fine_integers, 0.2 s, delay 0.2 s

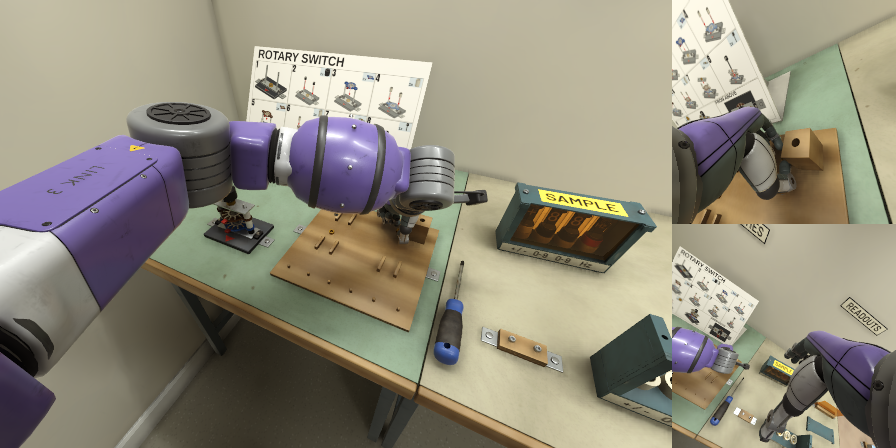R 415 -64 425, 0 0 -100, 100 0 0, 96, tips 15 -12 123, 21 106 124, 4 106 125, -13 107 122. L 611 100 -2, 0 0 -100, -87 -50 0, 9, tips 17 -30 107, 18 -64 108, 7 -44 75, -10 -40 66. Base. Head 25 42. Camera 180 35 398, 67 31 -67, 42 -91 0
41526,-6432,42454,22199,22224,-19,9600,1493,-1203,12306,2112,10564,12424,394,10632,12533,-1255,10667,12163,61146,9955,-200,27187,-15716,-23,916,1743,-2981,10653,1794,-6404,10794,659,-4389,7467,-972,-4013,6605,0,0,0,4358,7339

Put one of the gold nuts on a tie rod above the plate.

41526,-6440,42450,22200,22224,-19,9600,1492,-1200,12307,2112,10562,12425,393,10631,12533,-1256,10666,12164,61162,10011,-352,27181,-15718,-19,928,1759,-2923,10619,1703,-6474,10835,658,-4390,7478,-972,-4015,6599,12,-9,-4,4358,7335
